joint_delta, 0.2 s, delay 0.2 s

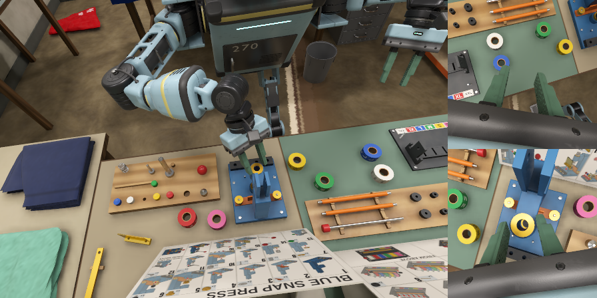R joints 115 34 -78 103 -108 80 41, 583 -99 173, 41 21 -89, 46 -89 1, 38. L joints 133 74 -78 129 -84 80 29, 449 280 274, 46 -25 -85, -47 -88 1, 36. Torso joints 396. Base. Camera 876 -165 734, -54 -2 -84, 11 99 -9

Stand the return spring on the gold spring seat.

R510640522603550504460500 L501500501500501501500500 B500500500
